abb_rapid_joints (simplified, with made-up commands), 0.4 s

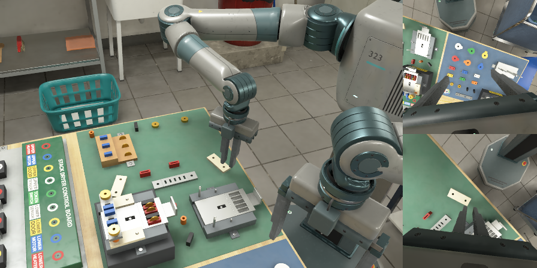R joints 80 60 -92 138 -102 86 -113, 411 -274 61, 1 0 -100, -20 98 0, 18. L joints 105 20 -89 76 102 -99 57, 682 92 294, 0 0 -100, 0 100 0, 128. Torso joints 739. Base. Camera 1069 154 845, -58 -48 -66, -67 74 5
T_ROB_R: MoveAbsJ [80.0,60.4,-92.4,138.5,-102.2,86.3,-112.8], v10, fine, tool0;
T_ROB_R: g_MoveTo 17.7;
T_ROB_L: MoveAbsJ [104.7,19.9,-89.4,76.1,102.1,-98.7,57.2], v10, fine, tool0;
T_ROB_L: g_MoveTo 128.0;
Set_torso [739.4];
Set_base [0.0,0.0,0.0];

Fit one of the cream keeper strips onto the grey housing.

T_ROB_R: MoveAbsJ [77.0,68.0,-93.3,137.4,-105.0,83.1,-101.6], v150, fine, tool0;
T_ROB_L: MoveAbsJ [104.7,19.9,-89.4,76.0,102.0,-98.7,57.1], v10, fine, tool0;
Set_base [0.1,0.0,0.0];
